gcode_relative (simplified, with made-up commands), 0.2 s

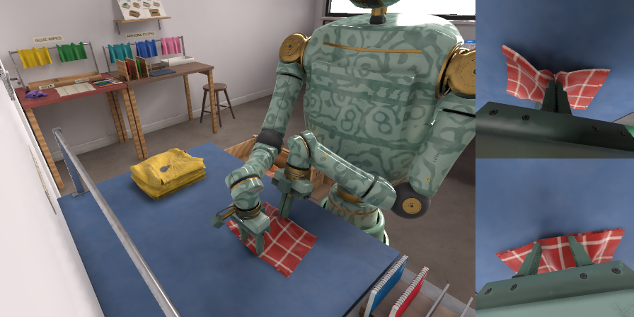R 480 -53 783, -10 0 -100, -4 -100 0, 52. L 350 -52 811, 32 -2 -95, 3 100 -1, 2. Base. Camera 869 353 1376, -57 -66 -50, -74 67 -4

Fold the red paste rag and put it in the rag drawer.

T1 G91 G1 X-1.7 Y-0.1 Z-3.9 A0.0 B0.3 C0.0 S51.6
T2 G91 G1 X-0.3 Y0.0 Z-0.5 A-0.3 B-0.3 C0.0 S0.0
